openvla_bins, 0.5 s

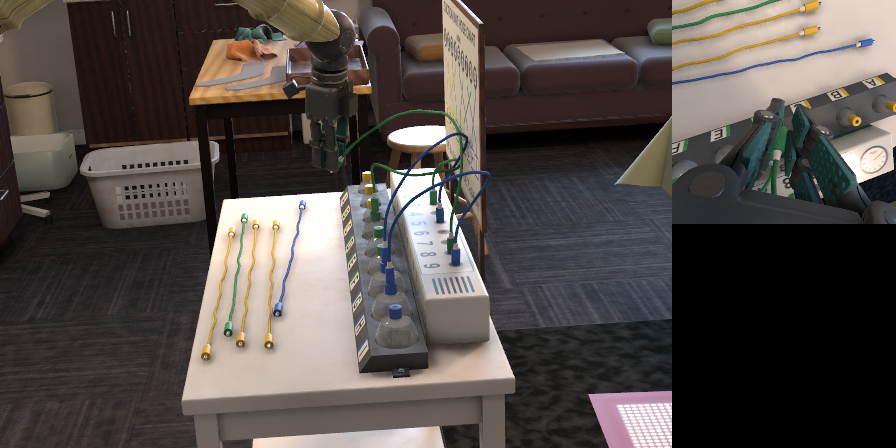R -13 -121 1985, -1 87 50, 51 -42 75, 13. Base. Camera 1515, -6 -94 -33

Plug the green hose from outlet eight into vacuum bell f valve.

143 143 57 92 118 63 16 128 128 128
